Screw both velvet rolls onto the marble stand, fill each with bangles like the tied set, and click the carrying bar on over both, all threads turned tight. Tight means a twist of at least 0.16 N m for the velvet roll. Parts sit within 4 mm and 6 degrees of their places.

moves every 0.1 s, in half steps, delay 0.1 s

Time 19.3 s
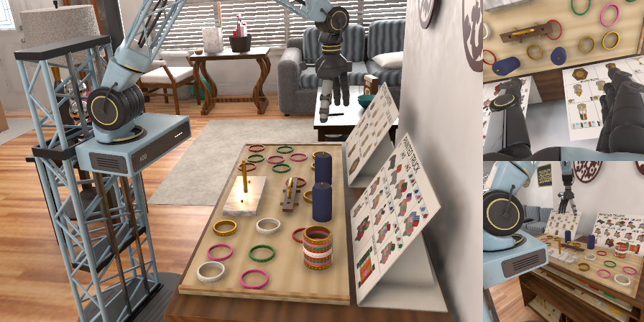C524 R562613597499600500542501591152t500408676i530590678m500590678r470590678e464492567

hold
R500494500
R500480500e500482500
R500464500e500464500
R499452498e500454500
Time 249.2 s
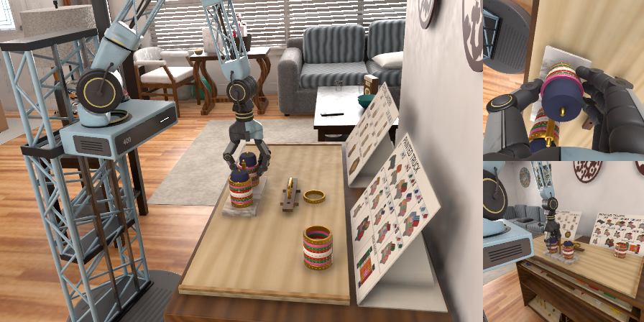C524 R491661596500600500600500508070t500451676i530531678m500545678r470533678e456482605

Rt500489500i500518499m500510500r500517500
Rt500492500i500517499m500507500r500516500
Rt500497500i500512500m500503500
R500496500t500501500i500506500m500499500
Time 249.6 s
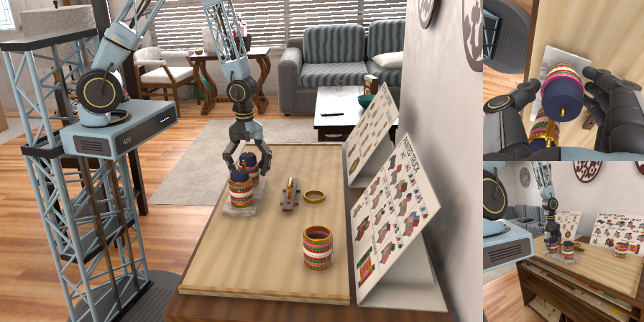C524 R491662596500600500600500508088t500442676i530547678m500553678r470548678e457482605

R500484500t500502500m500498500
R498466501t500503500
R498440501t500503500
R502420499500498500500t500503500
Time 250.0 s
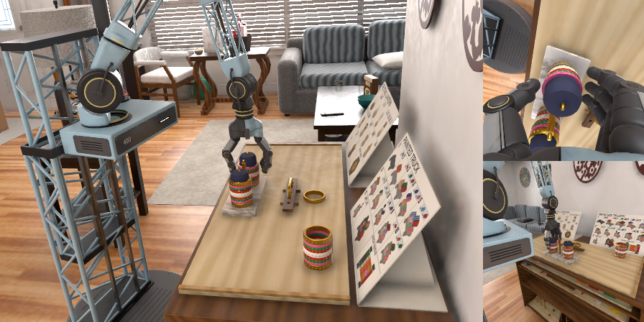C524 R491657596500600500600500508084t500444676i530551678m500552678r470551678e450477606

R520414491500492500500e429458514
R542424477498486501500e453472502
R572460465498474501500e504500486
R594496452498462501500e549526473
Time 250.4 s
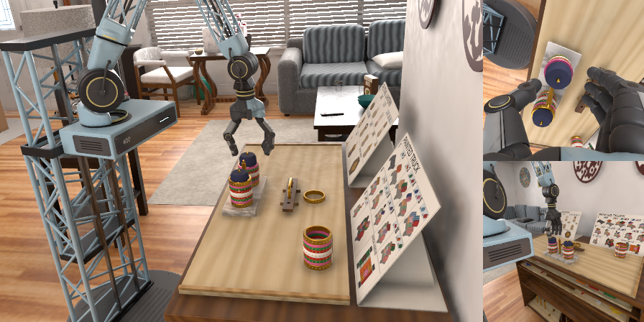C524 R497640593501600500599499515082t500446676i530551678m500552678r470551678e440471606

R603518447498456501500e573538466
R601522448500454500500e573542462
R597524448500452500500
R595530449499452498500
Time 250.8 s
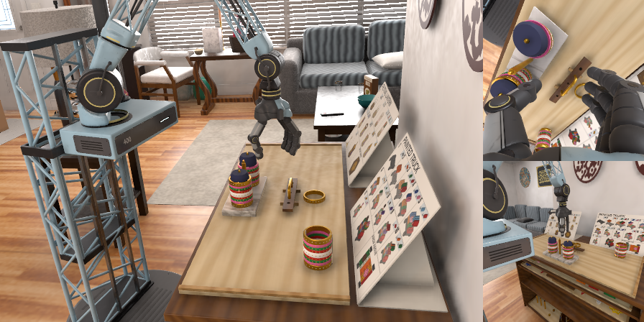C524 R518643582499600500589501547082t500446676i530551678m500552678r470551678e456480598

R593544453501452497500
R586556457501456497500
R569568464501462497500
R550574475499468498500
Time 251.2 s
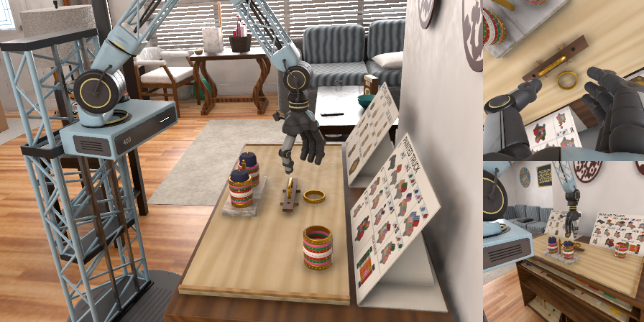C524 R537653572499600500568500574082t500446676i530551678m500552678r470551678e471493588

R529570486499482498500
R514560492501492497500e537542492
R505542497e522526499
R502524499e512516500
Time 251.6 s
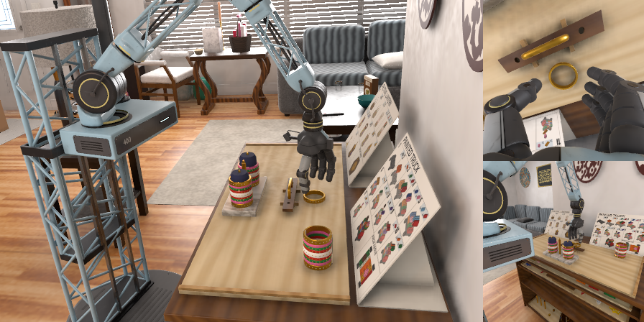C524 R543667569499600501558500581082t500446676i530551678m500552678r470551678e480503585

R500510500499502498500e503506498
hold
hold
hold
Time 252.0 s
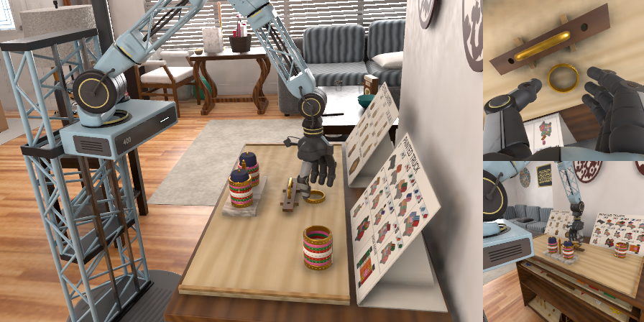C524 R543669569500600500559500581082t500446676i530551678m500552678r470551678e480504584

R500508500
R500518500
R502528499
R502530499t500502500i500498500m500498500r500498500
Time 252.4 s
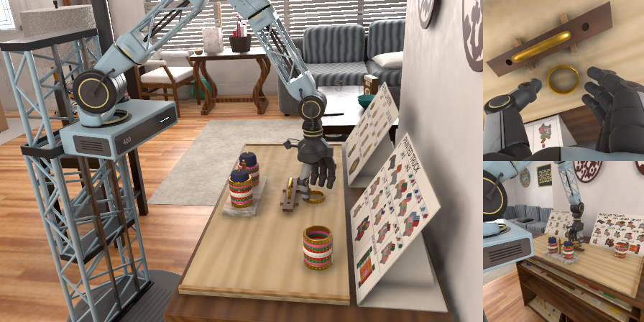C524 R543673569500600500559500581082t500446676i530551678m500552678r470551678e482506584

R500524500t500505500i500495500m500495500r500495500
R500514500t500509500i500491500m500491500r500491500
R500506500t500511500i500489500m500489500r500489500
Rt500505500i500495500m500495500r500495500
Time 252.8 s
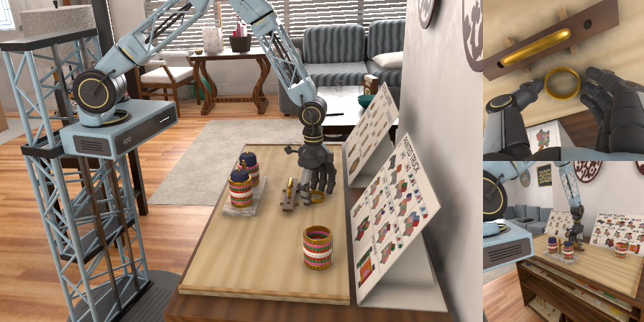C524 R544676569500600500559500581070t500451676i530547678m500544678r470544678e483508583

Rt500505500i500495500m500495500r500495500
Rt500500499i500495500m500501500r500495500
Rt500501500
Rt500501500r500495500
Rt500501500i500495500r500495500
Rr500495500
Rr500495500
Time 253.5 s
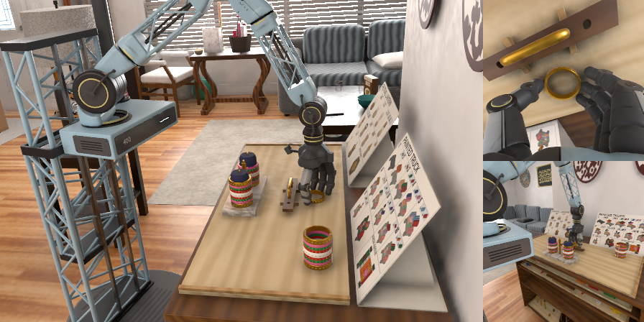C524 R544676570500600501559499581070t500450676i530544678m500544678r470537678e483508583

Rr500494500
Ri500495500
Ri500495500
Ri500495500r500494499
Ri500495500
Rr500494499
Rr500499500
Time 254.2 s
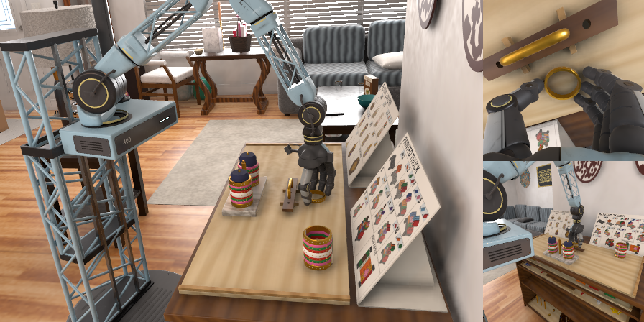C524 R544676570500600501559499581070t500451676i530543678m500544678r470532678e483508583

hold
Rr500501500
hold
Ri500499500
Rt500506500i500497500m500497500r500497500
Rt500512499i500494499m500494499r500494499
Rt500516498i500491499m500492499r500492498
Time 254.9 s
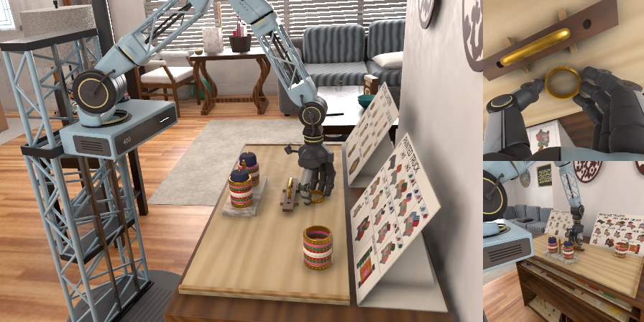C524 R544676569500600501559499581068t500452676i530544678m500543678r470531678e483508583

Ri500490499
Rt500516498m500490499r500492498
Ri500495500m500489499
Rr500491499
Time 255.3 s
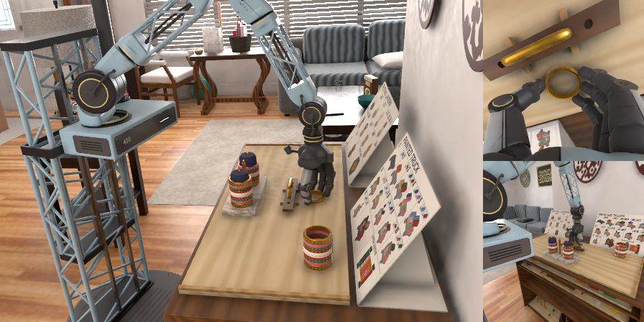C524 R543676569500600500559500581065t500454676i530534678m500543678r470530678e483508584

Rm500488499
R500502500
R500494500
R497482499
R497472499
R496456500
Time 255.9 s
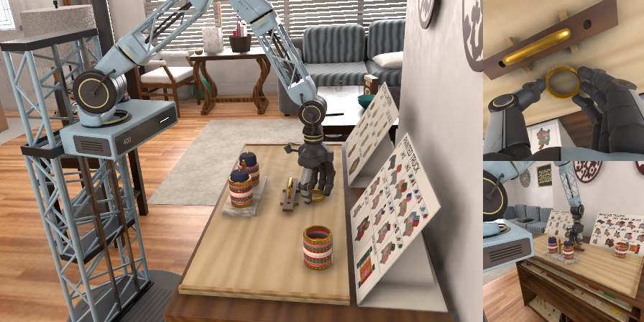C524 R543673569500600500559500581065t500455676i530534678m500543678r470530679e482506584

R493440504500502500500
R483424510500510500500
R468416516500520500500
R454420525500530500500e440436540
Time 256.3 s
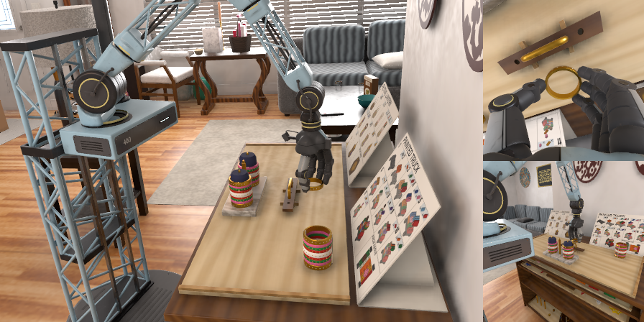C524 R541660571501600500563500578065t500455676i530534678m500543678r470530679e472494587

R440430528501536502500e437438546
R431444536501536502500
R424456537501538502500
R419466540501540502500
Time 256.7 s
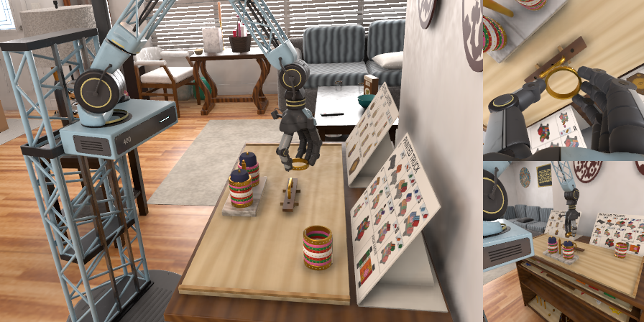C524 R528646577501600500580499559065t500455676i530534678m500543678r470530679e458482596

R418474541499540503500
R419478543499538503500
R417480544501538502500
R418482541501536502500
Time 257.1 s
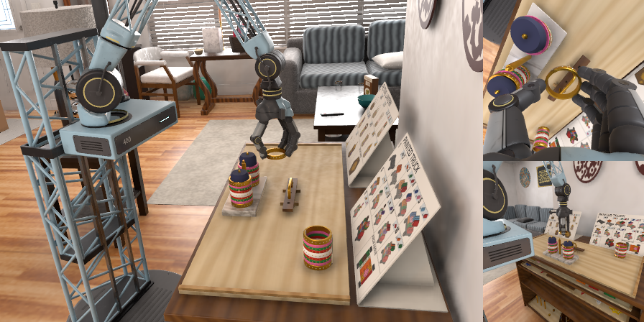C524 R510640587501600500594499533065t500455676i530534678m500543678r470530679e445474603

R423484538501530502500
R436490533501524502500
R448496526501518502500i500498499r500490497
R463504517499512503500
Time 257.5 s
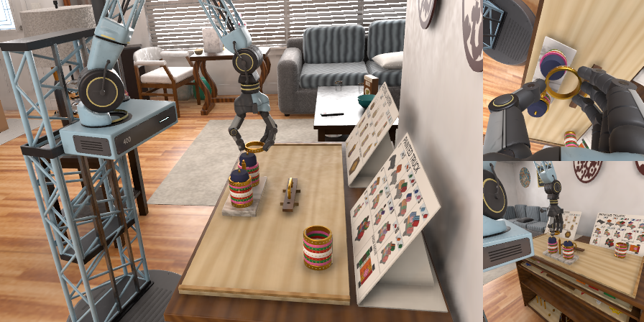C524 R495637594501600500599499512065t500455676i530534678m500543678r470530679e435468606

R480510509e497502515
R493510504500502500500e504504511
hold
hold
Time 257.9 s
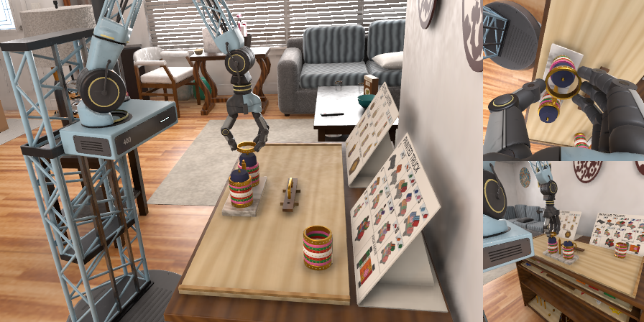C524 R491639596500600500600500508065t500455676i530533677m500543678r470529678e435469608

hold
hold
R499508498
R498516497
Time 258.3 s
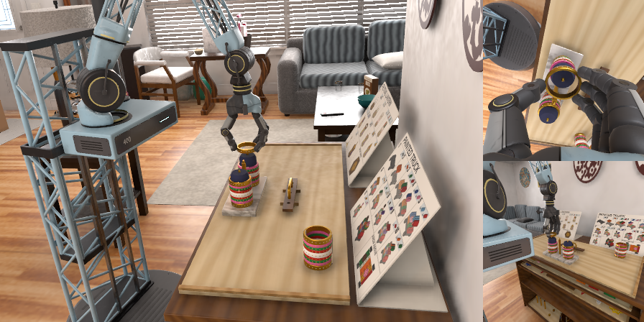C524 R491639596500600500600500508065t500455676i530533677m500543678r470529678e435469608

R501520497
R501520497
R500524500
R500530500
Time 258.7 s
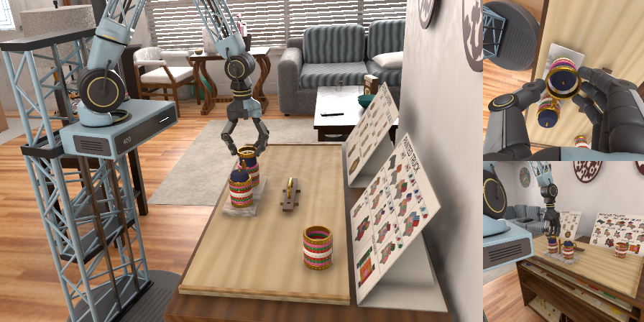C524 R491644596500600500600500508065t500455676i530533677m500543678r470529678e440471608

R500534500
R499536498
R499526498
R500514500t500511498i500499500m500491499r500493498
